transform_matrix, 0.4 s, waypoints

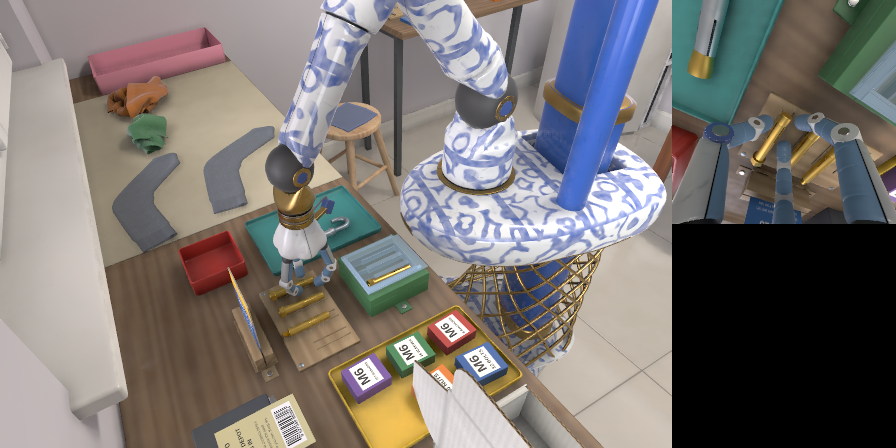R 462 131 29, 4 1 -100, -23 97 0, 30, tips 0 -23 147, 20 11 147, -20 12 146. Base. Camera 494 715 675, -13 -74 -66, -97 24 -8
matrix: -0.972 -0.234 0.035 0.462 -0.234 0.972 0.007 0.131 -0.036 -0.001 -0.999 0.029; gripper: 0.030; thumb: 0.000 -0.023 0.147; index: 0.020 0.011 0.147; middle: -0.020 0.012 0.146
base: 0.000 0.000 0.000

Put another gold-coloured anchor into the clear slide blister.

matrix: -0.972 -0.234 0.029 0.462 -0.233 0.972 0.012 0.131 -0.031 0.005 -0.999 0.023; gripper: 0.007; thumb: 0.000 -0.012 0.144; index: 0.005 0.003 0.142; middle: -0.007 0.004 0.142
